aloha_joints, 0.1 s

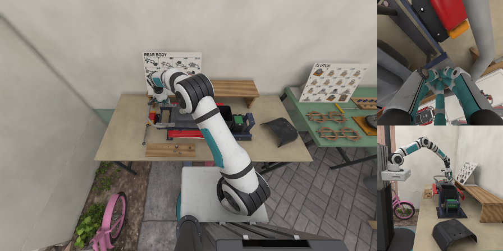R joints -34 51 70 -9 49 39, 665 378 209, 21 0 -98, 98 2 21, 8, tips 0 -11 146, 11 -3 146, 7 10 146, -8 10 147, -11 -4 147. Torso joints 713. Base. Head 0 57. Camera 13 190 906, 54 0 -84, 0 -100 0
[-0.600, 0.895, 1.214, -0.160, 0.863, 0.678, 0.05, 0.000, -0.011, 0.146, 0.011, -0.003, 0.146, 0.007, 0.010, 0.146, -0.008, 0.010, 0.147, -0.011, -0.004, 0.147, 0.713, 0.000, 0.000, 0.000, 0.001, 0.996]

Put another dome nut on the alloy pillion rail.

[-0.599, 0.903, 1.212, -0.161, 0.854, 0.678, 0.00, 0.000, -0.002, 0.141, -0.001, 0.002, 0.139, -0.003, -0.001, 0.137, 0.001, -0.005, 0.136, 0.003, 0.003, 0.137, 0.713, 0.000, 0.000, 0.000, 0.001, 0.996]
